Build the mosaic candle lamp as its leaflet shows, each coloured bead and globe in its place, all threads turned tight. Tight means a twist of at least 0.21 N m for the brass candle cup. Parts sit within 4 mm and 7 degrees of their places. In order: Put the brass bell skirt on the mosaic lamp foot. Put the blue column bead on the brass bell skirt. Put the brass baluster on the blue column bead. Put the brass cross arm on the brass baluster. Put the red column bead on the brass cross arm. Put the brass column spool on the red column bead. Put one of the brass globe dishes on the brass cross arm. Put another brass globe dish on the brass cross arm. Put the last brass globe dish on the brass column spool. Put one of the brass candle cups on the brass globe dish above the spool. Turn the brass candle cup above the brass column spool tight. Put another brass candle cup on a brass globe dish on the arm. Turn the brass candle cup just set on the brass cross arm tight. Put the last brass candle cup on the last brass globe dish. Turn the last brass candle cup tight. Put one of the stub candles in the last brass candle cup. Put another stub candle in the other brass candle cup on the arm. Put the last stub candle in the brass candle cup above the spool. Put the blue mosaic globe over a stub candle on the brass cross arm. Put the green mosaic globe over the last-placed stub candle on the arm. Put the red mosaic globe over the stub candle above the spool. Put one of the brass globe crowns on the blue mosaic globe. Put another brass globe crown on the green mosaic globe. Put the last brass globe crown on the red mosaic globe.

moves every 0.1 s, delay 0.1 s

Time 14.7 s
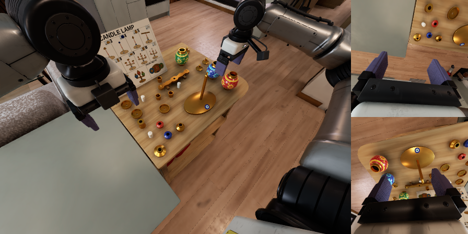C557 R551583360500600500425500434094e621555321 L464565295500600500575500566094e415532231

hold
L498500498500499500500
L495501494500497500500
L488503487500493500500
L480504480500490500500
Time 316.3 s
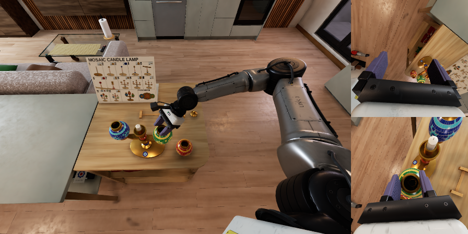C558 R481632315440571464449500586044e588579338 L396583229500600500466500594094e383552150

hold
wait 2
R500500500500500500521
hold
hold
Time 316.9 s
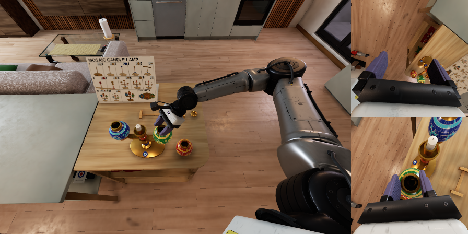C558 R481632315440571464449501586044e588579338 L396583229500600500466500594094e383552150

hold
hold
hold
hold
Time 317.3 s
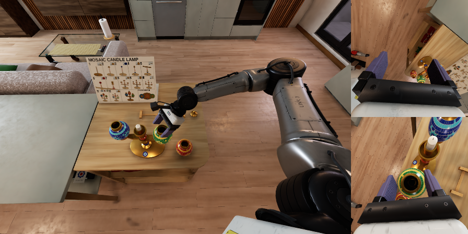C558 R481632315440571464449500586065e588579338 L396583229500600500466500594094e383552150

hold
R502497501e502494500
R504490502
R511483503500499500500
R522479501500497500500
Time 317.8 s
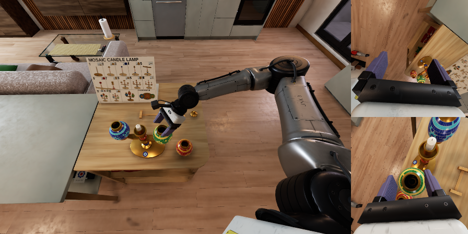C558 R483628316440571464448500586065e590577337 L396583229500600500466500594094e383552150

R532487498500495500500
R539505493500492500500
R537525491500490501500
R529540492500490500500
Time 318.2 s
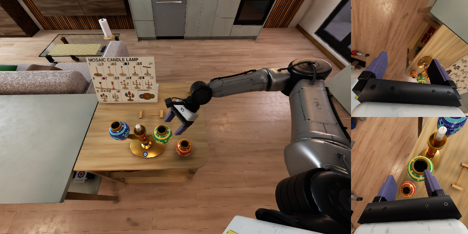C558 R498629313444571458440500580065e603578331 L396583229500600500466500594094e383552150

R522546493499491500500
R519545495499491500500
R517539496500492500500
R512527497500495500500
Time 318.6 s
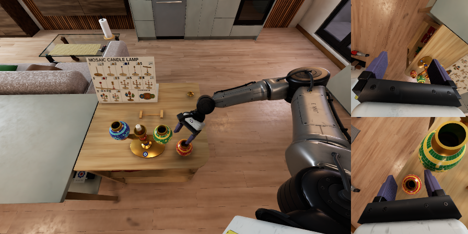C558 R506648311450570450430500571065e605584330 L396583229500600500466500594094e383552150

R507514498
R502505500
hold
hold
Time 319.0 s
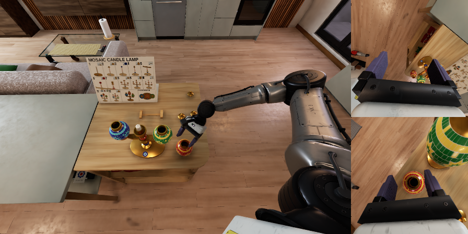C558 R508651311450570449429500570065e605585330 L396583229500600500466500594094e383552150

hold
R500500500500499500500
hold
hold
R500507500
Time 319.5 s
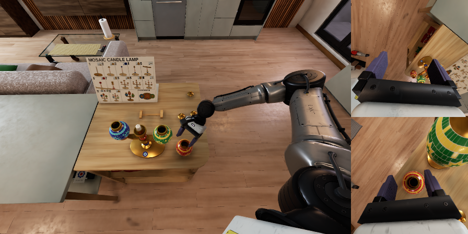C558 R508651311451570449428500569065e605585330 L396583229500600500466500594094e383552150

R500516499e493503503
R500524499
R500527500
R500524500
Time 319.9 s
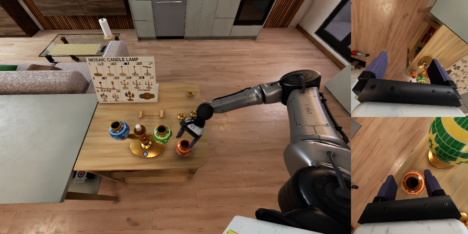C558 R508659310451570449428500569065e602588331 L396583229500600500466500594094e383552150

R500517500
R500509500
hold
hold
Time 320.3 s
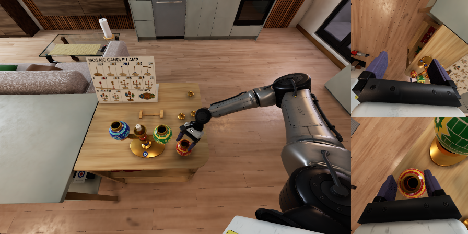C558 R508665310451570449428500569065e600590331 L396583229500600500466500594094e383552150

R500499500501500500460
R500500500501500500460
R500500500500500500460
hold
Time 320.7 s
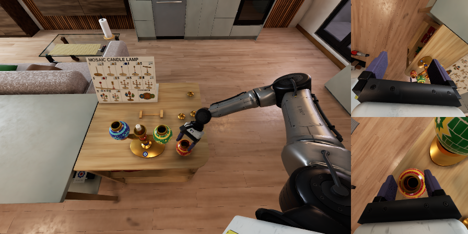C558 R508665310451571449428500569065e600590331 L396583229500600500466500594094e383552150

hold
R500500500500500500460
R500500500500500500460
R500500500500500500490
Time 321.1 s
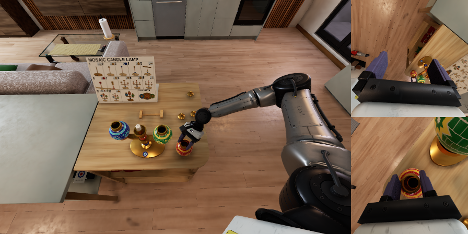C558 R508665310451571449428500569045e600590331 L396583229500600500466500594094e383552150

R500500500500500500490
R500500500500500500490
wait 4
R500492500
R500483500
R500469503500501500500
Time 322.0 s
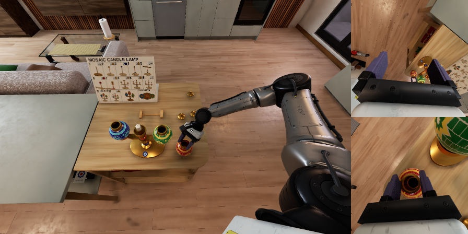C558 R508664310451571449428500569044e601589331 L396583229500600500466500594094e383552150

R500459506500502500500
R500453511500502500500
R500451515500503500500
R500450519500504500500
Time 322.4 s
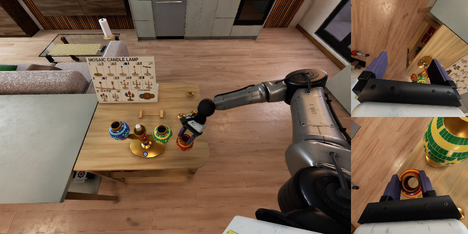C558 R508645314450571451430500571044e608581329 L396583229500600500466500594094e383552150

R500450520500504501500
R499450520500504501500
R499451521500504500500e506485498
R496451521500504500500
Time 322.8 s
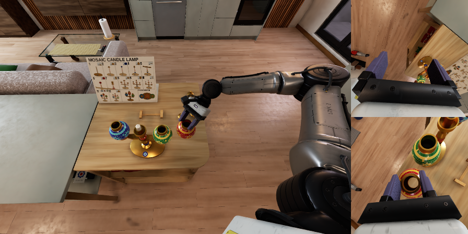C558 R508624322447571454435500576044e612575327 L396583229500600500466500594094e383552150

R492451520500505500500
R481455516500505500500
R469462512500506501500
R457473505500506501500
